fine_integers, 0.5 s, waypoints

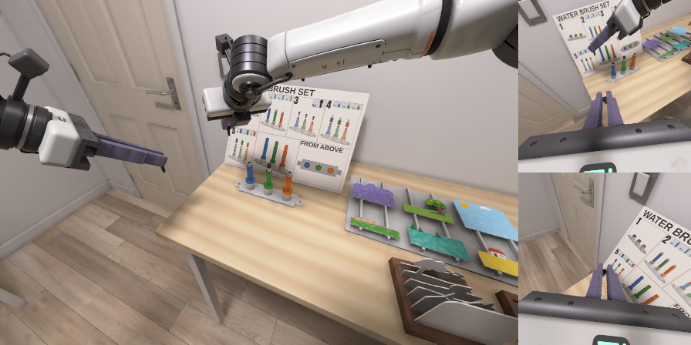R 654 -37 1054, 75 14 -64, 18 -98 0, 10. L 528 123 1045, 41 -64 -64, -84 -54 0, 11. Base. Head -12 38. Camera 155 -18 1269, 77 -16 -62, -21 -98 0
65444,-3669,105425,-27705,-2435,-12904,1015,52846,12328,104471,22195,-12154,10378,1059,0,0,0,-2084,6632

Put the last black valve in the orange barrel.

65427,-3466,105478,-27716,-2431,-12915,21,52724,12430,104506,22188,-12148,10402,31,276,5,-341,-2080,6631
